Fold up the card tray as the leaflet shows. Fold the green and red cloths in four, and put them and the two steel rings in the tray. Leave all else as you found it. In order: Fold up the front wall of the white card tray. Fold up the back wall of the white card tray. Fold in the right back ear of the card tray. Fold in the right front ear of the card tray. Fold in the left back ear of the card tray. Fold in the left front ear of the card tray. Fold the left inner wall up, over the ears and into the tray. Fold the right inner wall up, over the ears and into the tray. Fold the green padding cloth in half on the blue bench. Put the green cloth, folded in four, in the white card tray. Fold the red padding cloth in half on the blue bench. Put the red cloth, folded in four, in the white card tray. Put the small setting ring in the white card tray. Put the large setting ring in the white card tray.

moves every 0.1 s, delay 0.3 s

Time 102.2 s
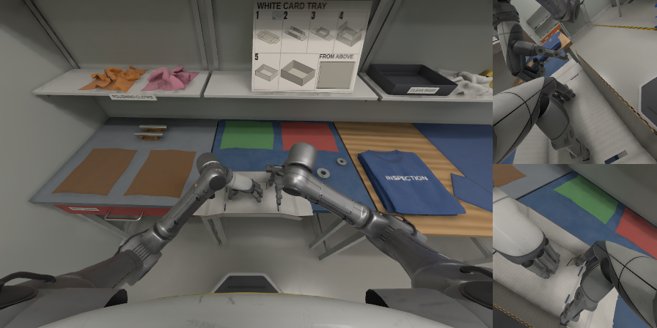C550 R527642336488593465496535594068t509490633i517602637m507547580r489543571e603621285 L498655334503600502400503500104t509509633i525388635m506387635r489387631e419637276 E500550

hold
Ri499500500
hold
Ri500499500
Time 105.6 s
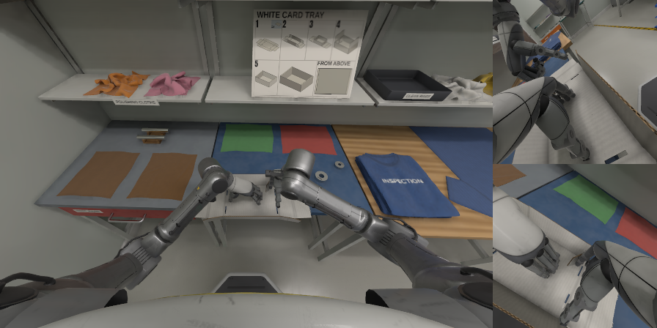C550 R527649336488593465496535594069t509490633i517602636m507547580r489543571e604623282 L498662334503600501400503500104t509509633i525388635m507387635r489387631e419638273 E500550

Re500490495 Le504489497
R500499500e500492497 Le504492498
Re500496498 L500509499
hold
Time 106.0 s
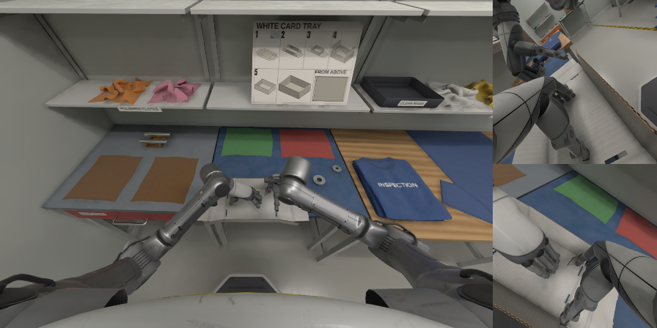C550 R527657336488593465496535594069t509490633i517602636m507547580r489543571e604625279 L498669334503600501400503500104t509509633i525388635m506387635r489387631e419638271 E500550

hold
hold
hold
hold
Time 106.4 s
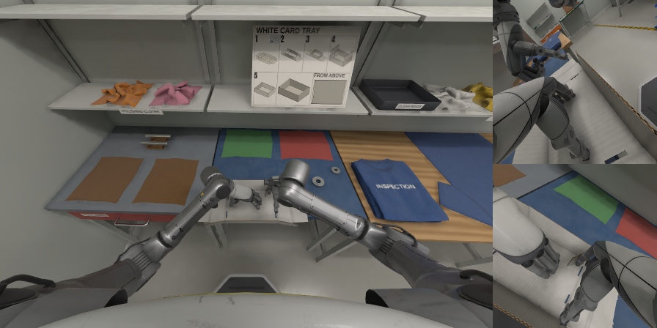C550 R527659336488593465496535594069t509490633i517602636m507547580r489543571e604625278 L498672334503600501400503500104t509509633i525388635m506387635r489387631e419639270 E500550

hold
hold
Lm497498502
hold
hold
hold
hold
hold
Lm497498501
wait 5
Lm497498500
hold
hold
Lm497498501
hold
hold
